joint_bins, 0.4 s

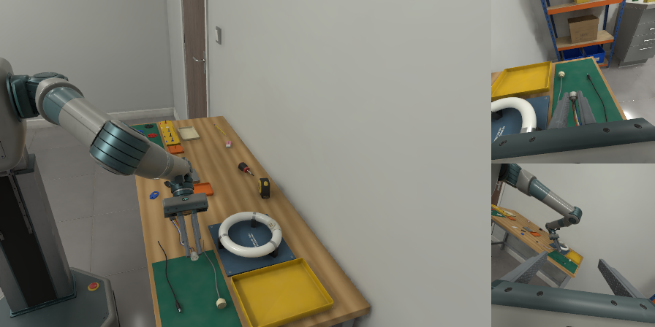R joints 44 24 -15 90 -66 85 -74, 618 -80 321, -13 99 -11, 91 16 38, 128. L joints 92 15 132 123 137 105 -157, 490 522 64, 81 -11 -57, -13 -99 0, 21. Torso joints 717. Camera 1187 320 767, -77 40 -50, 44 90 3

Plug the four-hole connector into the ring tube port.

128 128 128 128 128 128 128 255 143 139 129 130 126 116 154 0 128
